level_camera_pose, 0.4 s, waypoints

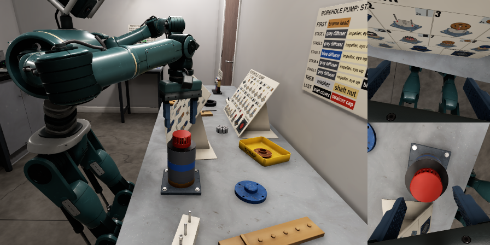R -7 240 612, 0 100 0, -90 0 -43, 70. L -33 177 951, 0 100 0, 1 0 -100, 110. Base. Camera 457, 1 37 93, 100 -1 0
R498560403500600500410500457070 L492544488500600500501500400110 B500500500

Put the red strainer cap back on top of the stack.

R489552407499600499422499437090
